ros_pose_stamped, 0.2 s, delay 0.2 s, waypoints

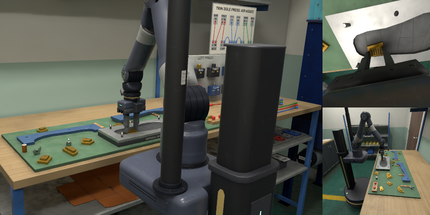R 419 -49 53, -1 0 -100, 14 -99 0, 37. Base. Camera -617 653 457, 75 -62 -24, -63 -78 4
pose: {position: {x: 0.4189, y: -0.0491, z: 0.0534}, orientation: {x: -0.998, y: -0.068, z: 0.003, w: 0.001}}
gripper: {position: 0.0370}
base: {forward: 0.0000, left: 0.0000, turn_left: 0.000}

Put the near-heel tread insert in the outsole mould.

pose: {position: {x: 0.4184, y: -0.0489, z: 0.0533}, orientation: {x: -0.998, y: -0.064, z: 0.002, w: 0.001}}
gripper: {position: 0.0470}
base: {forward: 0.0006, left: -0.0003, turn_left: 0.000}
